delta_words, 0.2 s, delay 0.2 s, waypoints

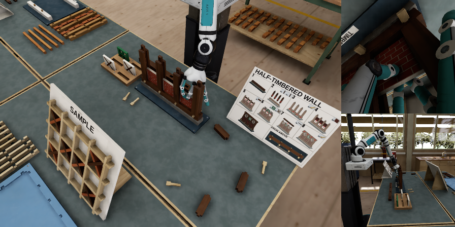R 76 849 730, -29 90 -32, -62 -43 -66, 11, tips 0 -11 144, 98 -32 141, 8 12 148, -8 12 148, -92 -30 144. Base. Camera 1007, -1 81 59, 100 1 0

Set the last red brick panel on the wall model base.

R down 7 near 1 tipaway 0 close 11t500509496i502500499m498488494r502488494l500500500 B500500500
